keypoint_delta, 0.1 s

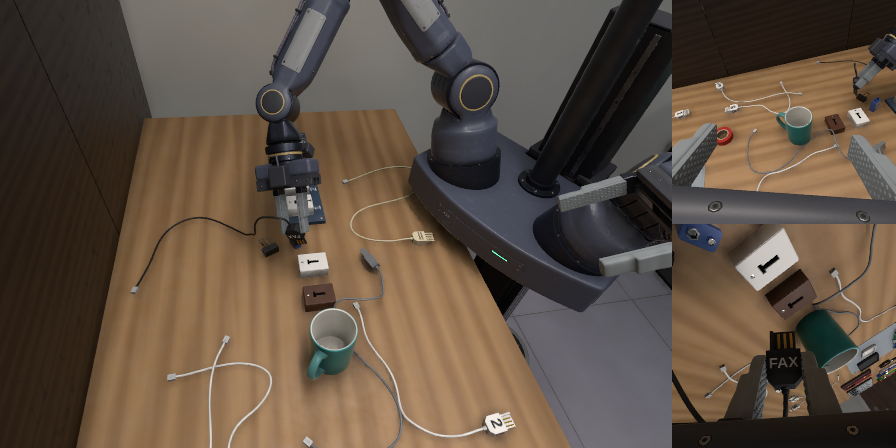R -33 575 531, 18 73 -66, 91 -38 -17, 28. L 314 329 322, -88 47 -1, 8 18 98, 110. Base. Camera 709, 6 73 69, 100 -8 0

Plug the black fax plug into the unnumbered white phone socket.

R513505505521489493473514507 L500500500 B500500500
